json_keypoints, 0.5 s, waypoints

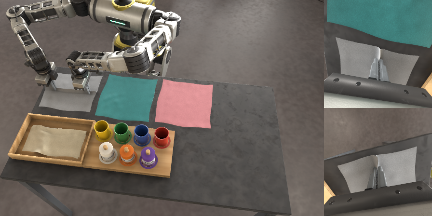R 395 -243 15, 0 0 -100, -97 -23 0, 2. L 355 -79 16, 0 -1 -100, 98 22 -1, 2. Base. Camera 952 533 1003, -53 -20 -82, -36 93 0
{"right": {"points": [394.6, -242.4, 135.4, 405.4, -240.1, 15.4, 384.0, -245.0, 15.4]}, "left": {"points": [355.9, -77.9, 135.6, 366.0, -76.1, 15.6, 344.7, -80.9, 15.7]}, "base": [0.0, 0.0, 0.000]}

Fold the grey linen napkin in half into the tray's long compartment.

{"right": {"points": [394.5, -242.4, 190.9, 405.4, -240.0, 70.9, 383.8, -245.0, 70.9]}, "left": {"points": [356.2, -77.8, 190.9, 366.2, -76.1, 70.8, 344.8, -80.9, 71.0]}, "base": [-0.2, 0.0, 0.000]}
